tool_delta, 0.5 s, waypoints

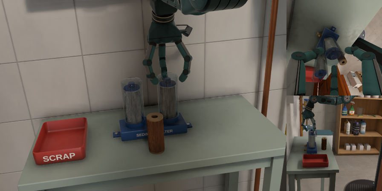R 46 291 788, 3 97 -24, 12 -24 -96, 66, tips 0 -41 152, 36 21 153, -36 21 153. Camera 454, -3 40 92, 100 7 0

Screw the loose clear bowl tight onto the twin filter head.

R499499501500500501475t500515497i480489494m519489494
